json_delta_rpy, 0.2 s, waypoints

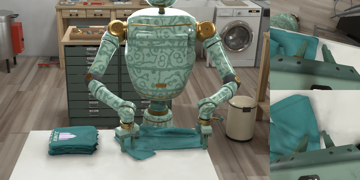R 457 -183 799, -1 1 -100, 51 -86 -1, 46. L 426 199 800, -1 1 -100, 100 4 0, 47. Base. Camera 2121 -178 1803, -92 2 -38, 2 100 1

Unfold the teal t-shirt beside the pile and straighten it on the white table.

{"right": {"position": {"x": 1.0, "y": -2.9, "z": -7.4}, "rotation": {"roll": 0.0, "pitch": -0.1, "yaw": 0.0}}, "left": {"position": {"x": 0.6, "y": -1.0, "z": -6.4}}}
